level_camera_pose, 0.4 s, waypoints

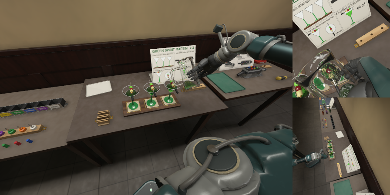R 227 303 467, -77 63 -7, 39 56 73, 67, tips 16 9 124, 21 91 125, 4 92 126, -13 92 121, -27 88 109. Base. Head -38 46. Camera 1419, 0 72 70, 100 0 0
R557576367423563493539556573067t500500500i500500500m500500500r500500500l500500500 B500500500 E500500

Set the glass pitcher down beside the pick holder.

R588581383422557527550529582053t502538492i500477499m501485499r500494500 E501500
